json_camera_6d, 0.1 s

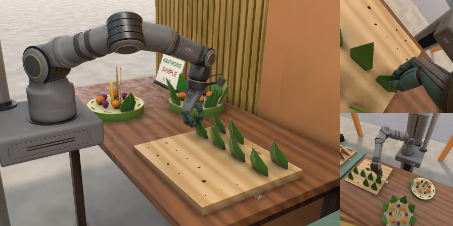R 90 34 1170, 35 78 53, -79 55 -29, 4, tips 13 30 105, 18 46 106, 4 47 106. Base. Camera 507, 0 -93 -36
{"arm": {"position": [0.090, 0.034, 1.170], "rotation": [0.510, 0.316, -0.800, -0.788, 0.545, -0.287], "gripper": 0.004, "thumb": [0.013, 0.030, 0.105], "index": [0.018, 0.046, 0.106], "middle": [0.004, 0.047, 0.106]}, "base": [0.000, 0.000, 0.000]}

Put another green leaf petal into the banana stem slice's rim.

{"arm": {"position": [0.088, 0.009, 1.163], "rotation": [0.498, 0.319, -0.806, -0.794, 0.542, -0.277], "gripper": 0.000, "thumb": [0.014, 0.040, 0.102], "index": [0.017, 0.039, 0.104], "middle": [0.004, 0.043, 0.105]}, "base": [0.000, 0.000, 0.000]}
